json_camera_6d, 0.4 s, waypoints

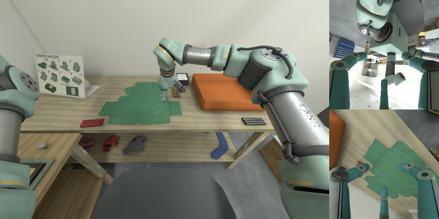R 20 -80 583, 5 48 88, -98 20 -5, 73, tips 0 -45 147, 38 22 147, -38 22 147. L -232 -13 50, 58 82 2, 27 -21 94, 88, tips 0 52 147, 45 -26 147, -45 -26 147. Base. Head 0 42. Camera 511, 0 -74 -67
{"right": {"position": [0.020, -0.080, 0.583], "rotation": [0.199, 0.855, -0.479, -0.979, 0.199, -0.052], "gripper": 0.073, "thumb": [0.000, -0.045, 0.147], "index": [0.038, 0.022, 0.147], "middle": [-0.038, 0.022, 0.147]}, "left": {"position": [-0.232, -0.013, 0.050], "rotation": [-0.771, 0.537, 0.342, 0.268, -0.213, 0.940], "gripper": 0.088, "thumb": [0.000, 0.052, 0.147], "index": [0.045, -0.026, 0.147], "middle": [-0.045, -0.026, 0.147]}, "base": [0.000, 0.000, 0.000], "head": [-0.001, 0.735]}

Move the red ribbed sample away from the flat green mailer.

{"right": {"position": [0.030, -0.106, 0.626], "rotation": [0.266, 0.886, -0.379, -0.962, 0.267, -0.049], "gripper": 0.074, "thumb": [0.000, -0.045, 0.147], "index": [0.039, 0.023, 0.147], "middle": [-0.039, 0.022, 0.147]}, "left": {"position": [-0.202, -0.057, 0.173], "rotation": [-0.737, 0.671, 0.081, -0.037, -0.160, 0.986], "gripper": 0.089, "thumb": [0.000, 0.053, 0.147], "index": [0.046, -0.026, 0.147], "middle": [-0.046, -0.026, 0.147]}, "base": [0.000, 0.000, 0.000], "head": [0.002, 0.735]}
